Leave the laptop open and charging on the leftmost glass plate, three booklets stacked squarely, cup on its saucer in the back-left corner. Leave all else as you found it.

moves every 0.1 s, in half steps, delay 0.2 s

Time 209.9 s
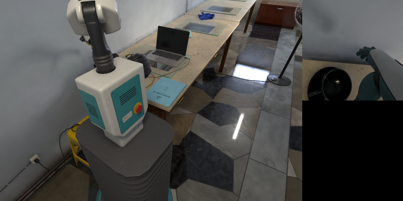C540 R386658578499600500453500588096t515472614i521621614m504622615r488623612l471618591e436629489

R564394497518490522500
R559394489522486519500
R555394482524482516500
R551394472529480512500
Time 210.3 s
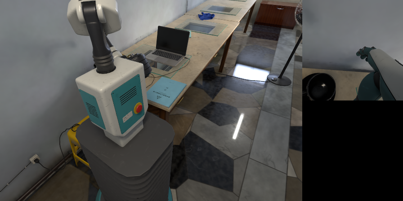C540 R399635580483598512449481584096t515472614i521621614m504622615r488623612l471618591e453636495

R549394465532478510500
R542400454530478507500
R535410450528478504500
R521440463520484502500
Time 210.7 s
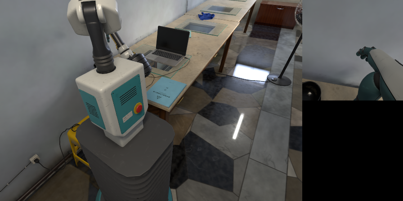C540 R408615574473592529440460569096t515472614i521621614m504622615r488623612l471618591e470637499

R508474483
hold
hold
hold
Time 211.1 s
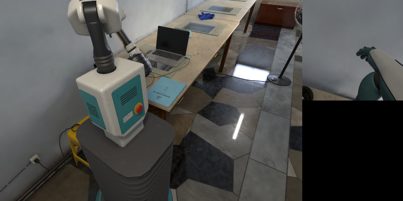C540 R411608570470589535435454561096t515472614i521621614m504622615r487623612l471618591e477636500

hold
B497501503
B491503508
B483506515
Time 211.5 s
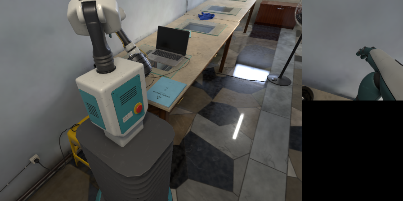C540 R411608570470589535435454561096t515472614i521621614m504622615r487623612l471618591e477636500

B476508521
R504492491 B470510528
B464512533
B457514539
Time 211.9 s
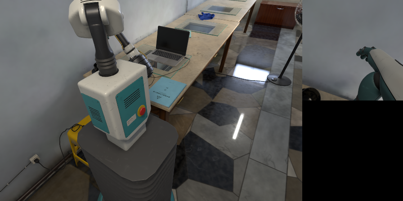C540 R406608561468589533433454558096t515472614i521621614m504622615r487623612l471618591e477636496

B452515543
B447517548
B442518552
B438519556
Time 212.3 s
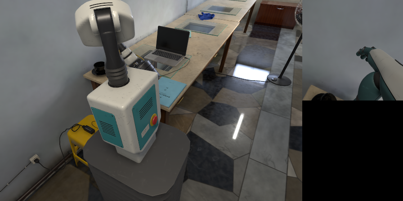C540 R396608534464589528425454549096t515472614i521621614m504622615r487623612l471618591e475636478

B435519559
B432520561
B430521563
B428522564
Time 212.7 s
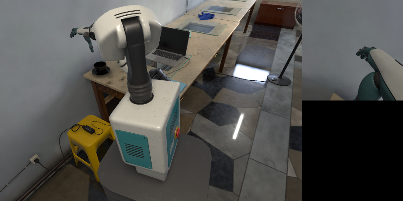C540 R390608504460589523419454537096t515472614i521621614m504622615r487623612l471618591e476636463

B428522565
B428521565
B429521564
B430521563
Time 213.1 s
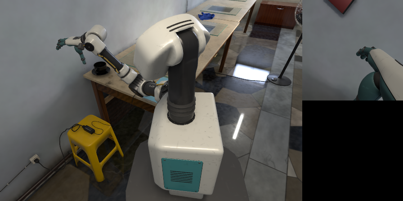C540 R389608460456589514413454519096t515472614i521621614m504622615r488623612l471618591e482636435

B433520561
B435519558
B439518555
B444517551
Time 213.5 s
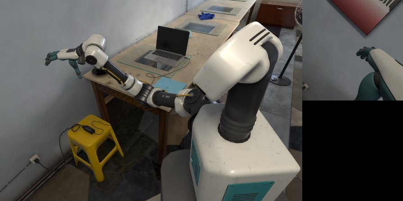C540 R394608427455589507411454505096t515472614i521621614m504622615r488623612l471618591e488636419

B449516547
B454515541
B459514537
B465512532
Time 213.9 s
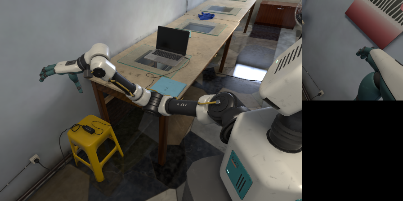C540 R403608398454589501411454492096t515472614i521621614m504622615r488623612l471618591e498636403

B472510526
B478507520
B485505514
B492503508
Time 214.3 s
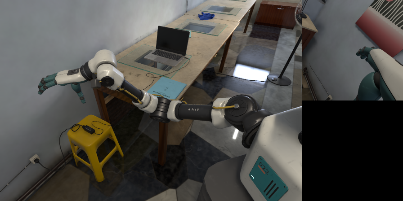C540 R411607381454589497412454485096t515472614i521621614m504622615r487623612l471618591e505636394

B497501502
B499499500
B498497500
B497496500
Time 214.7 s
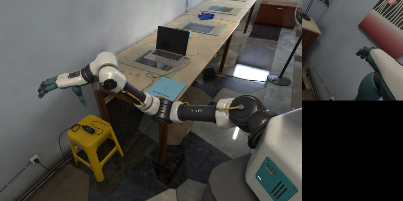C540 R412608378454589496413454483096t515472614i521621614m504622615r487623612l471618591e508636391

B496495500
B495494500
B493492500
B492491500
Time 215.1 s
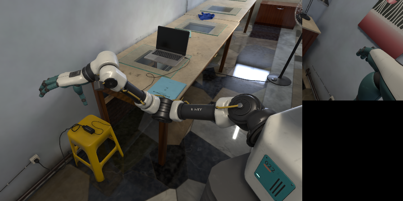C540 R413608380454589496413454483096t515472614i521621614m504622615r488623612l471618591e508636393

B491490500
B490489500
B489487500
B489486500
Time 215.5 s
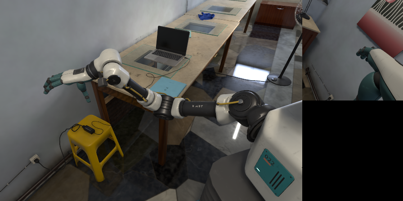C540 R415608385454589496413454483096t515472614i521621614m504622615r487623612l471618591e511636399

B488484500
B486483500
B485482500
B484482500
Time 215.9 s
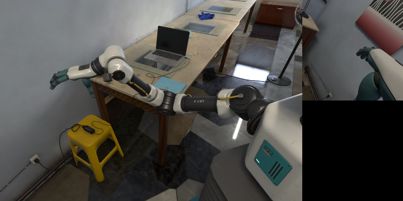C540 R418608393454589496413454483096t515472614i521621614m504622615r487623612l471618591e514636407

B483480500
B482479500
B481478500
B480477500
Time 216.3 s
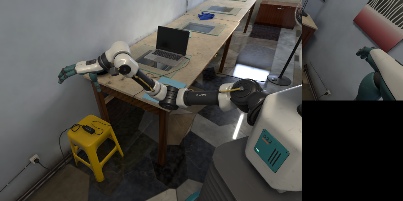C540 R422608401454589496413454483096t515472614i521621614m504622615r488623612l471618591e517636414

B480475501
B479474500
B478474500
B477473500
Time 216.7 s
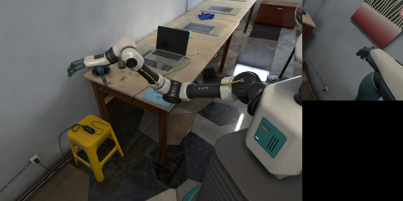C540 R427608413454589495413454483096t515472614i521621614m504622615r488623612l471618591e522636426

B476472501
B475471500
B474470500
B474468500
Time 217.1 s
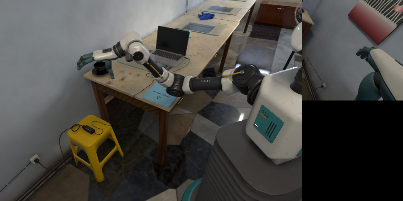C540 R433608429454589495413454483096t515472614i521621614m504622615r487623612l471618591e529636443

B473468500
B473468500
B472467500
B471466500
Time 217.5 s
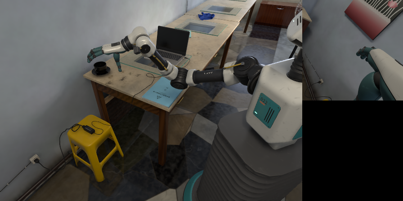C540 R439608443454589495413454483096t515472614i521621614m504622615r487623612l471618591e534636455

B470465500
B470464500
B470463500
B469463501
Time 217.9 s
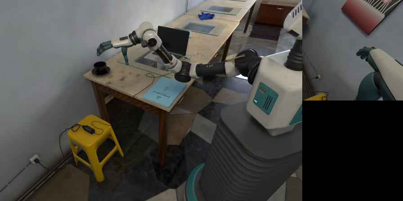C540 R446608460454589495413454483096t515472614i521621614m504622615r488623612l471618591e541636472

B468463501
B468463500
B467461500
B467461500
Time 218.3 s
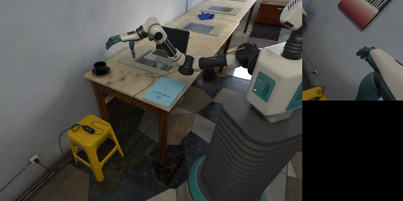C540 R455608481454589495413454483096t515472614i521621614m504622615r488623612l471618591e550636496

B467460500
B467461500
B466460500
B466460501
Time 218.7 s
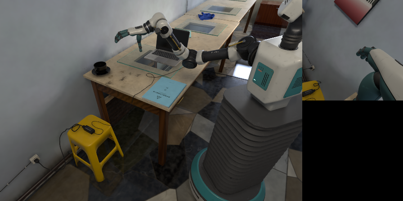C540 R462608500454589495413454483096t515472614i521621614m504622615r487623612l471618591e557636511

B466459500
B466459500
B466459500
B465459501
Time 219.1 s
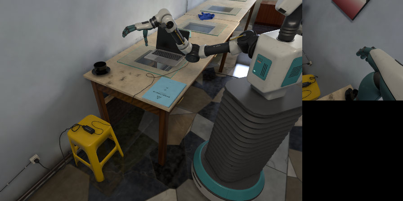C540 R471608520454589495413454483096t515472614i521621614m504622615r487623612l471618591e565636531

B465459500
B465459500
B465459500
B465459500
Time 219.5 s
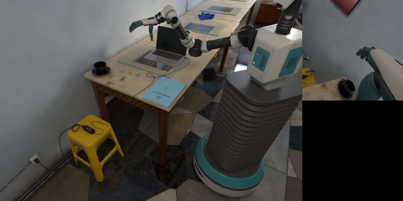C540 R479608541454589495413454482096t515472614i521621614m504622615r488623612l471618591e573636552

B466459500
B466459500
B466459501
B465459501
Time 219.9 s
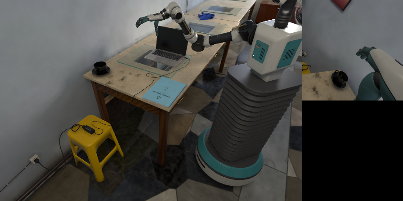C540 R489608564454589495413454482096t515472614i521621614m504622615r487623612l471618591e584636578

B466459500
B466460500
B467461500
B467461500
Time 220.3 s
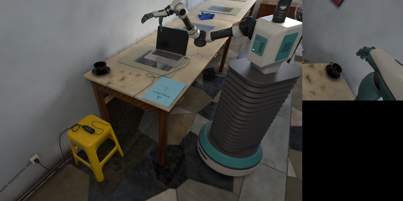C540 R497608585454589495413454482096t515472614i521621614m504622615r487623612l471618591e592636599

B467461500
B468462501
B468463500
B468462500
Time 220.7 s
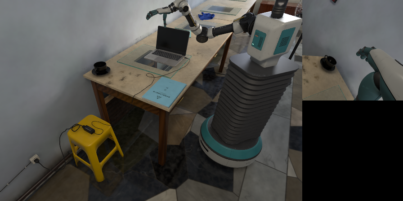C540 R505608604454589495413454482096t515472614i521621614m504622615r487623612l471618591e600636619

B469463500
B470464500
B470465500
B470465501
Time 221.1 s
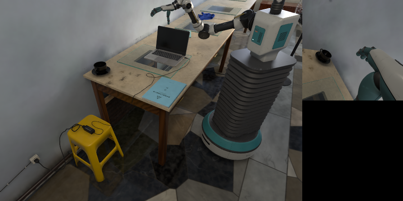C540 R512608621454589495413454482096t515472614i521621614m504622615r487623612l471618591e606636633

B471466501
B472466500
B472467500
B473467500
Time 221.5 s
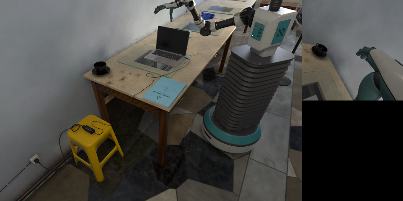C540 R520608640454589495413454482096t515472614i521621614m504622615r487623612l471618591e615636655

B473469500
B474470500
B476471500
B477471500
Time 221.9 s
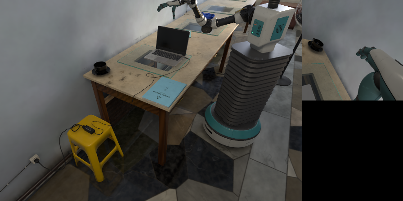C540 R525608655454589495413454482096t515472614i521621614m504622615r487623612l471618591e620636668

B477473500
B477474500
B479475500
B480475500
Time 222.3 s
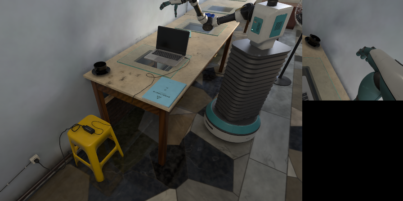C540 R532608671455589495413454482096t515472614i521621614m504622615r487623612l471618591e627636685

B480476501
B481478501
B482479500
B483480500
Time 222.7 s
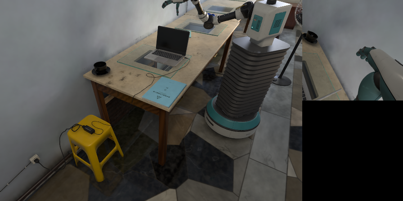C540 R536608681454589495413454482096t515472614i521621614m504622615r487623612l471618591e631636695

B484481500
B485482500
B486484500
B487485500
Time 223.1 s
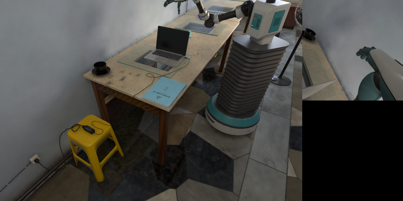C540 R540608691454589495413454482096t515472614i521621614m504622615r488623612l471618591e635636705

B488486500
B489487500
B491488500
B492490500
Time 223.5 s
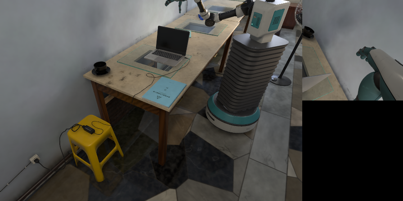C540 R543608699454589495413454482096t515472614i521621614m504622615r487623612l471618591e638636713

B492491500
B493492500
B494493500
B496495500
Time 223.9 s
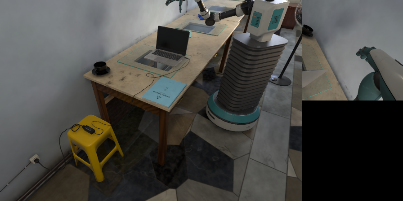C540 R545608704455589495413454482096t515472614i521621614m504622615r487623612l471618591e640636718

B497497500
B498498500
hold
hold
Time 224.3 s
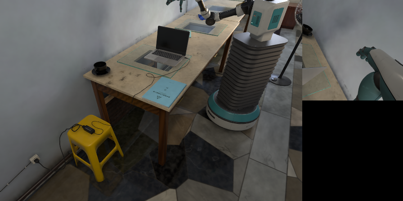C540 R546608707454589495413454482096t515472614i521621614m504622615r487623612l471618591e641636721

hold
hold
Rt507505503i501503498
Rt534528508i504510494m500508499r499503499l499500500
Rt556561499i509518486m501521494r496511495l495502498
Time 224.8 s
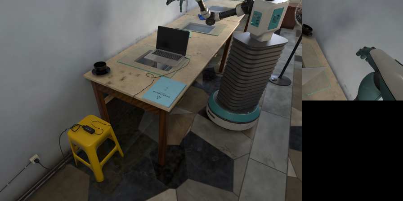C540 R546608707454589495413454482096t515472614i521621614m504622615r487623612l471618591e641636721

Rt552589480i511520482m501526489r492519488l488504495
Rt523590466i509515485m501525484r491520485l484505493
Rt501560471r494512489l488504493
Rt491528486m501507493r497506492l491502495
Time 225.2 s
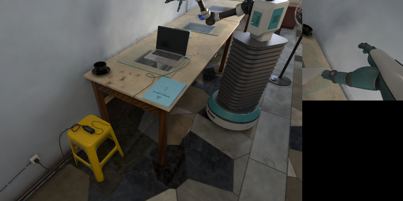C540 R546608707454589495413454482087t578542609i531642599m505646607r482638604l463621588e641636721

Rt492510496l495500498
Ri500498503m500498502r499501498l497499500
R488524507497502499500i499489512m500488513r501491508l501492508
R468564517495506496500
